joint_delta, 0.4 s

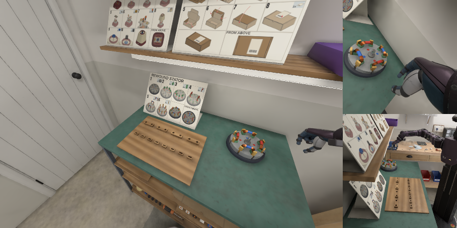R joints 76 111 -79 98 92 -50 3, 333 -561 1033, -1 0 -100, 97 -26 -1, 13, tips 12 21 105, 13 58 105, 5 36 62, -8 34 55, -18 33 50. Torso joints 686. Base. Head -7 39. Camera 134 -15 1418, 77 -10 -63, -13 -99 0

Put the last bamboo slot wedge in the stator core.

done
